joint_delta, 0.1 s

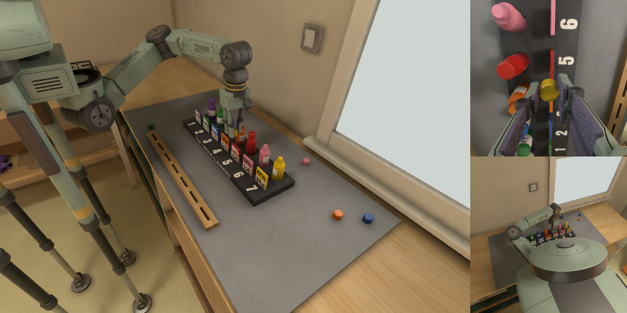R joints -31 110 79 109 67 93 10, 623 -206 154, -1 0 -100, -100 0 1, 25. Torso joints 620. Base. Camera 242 -784 606, 43 64 -64, 84 -54 2

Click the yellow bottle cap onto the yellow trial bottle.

R591509524411507505501490 B500500500
